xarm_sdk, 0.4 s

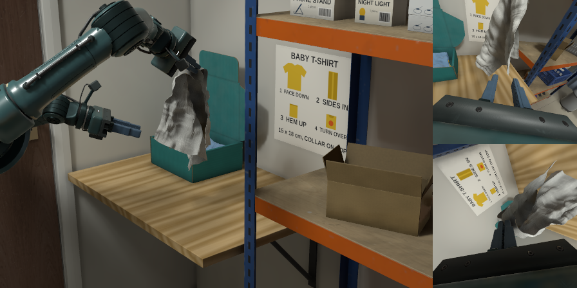R 656 -29 419, 80 25 -55, -59 15 -79, 2. L 521 51 255, 83 -44 -33, -47 -88 0, 30. Base. Camera -283 -1379 754, 57 76 -31, 80 -60 -1
right.set_servo_cartesian([656.3, -28.8, 419.1, -124.7, 15.3, -83.3])
right.set_gripper_position(15)
left.set_servo_cartesian([521.5, 50.8, 255.4, 180.0, -70.5, -27.8])
left.set_gripper_position(233)
base.move(0.0, 0.0, 0.0)

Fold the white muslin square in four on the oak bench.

right.set_servo_cartesian([656.4, -28.7, 418.8, -124.7, 15.3, -83.3])
left.set_servo_cartesian([536.4, 32.9, 244.3, 180.6, -73.7, -26.5])
base.move(0.3, 0.0, 0.0)
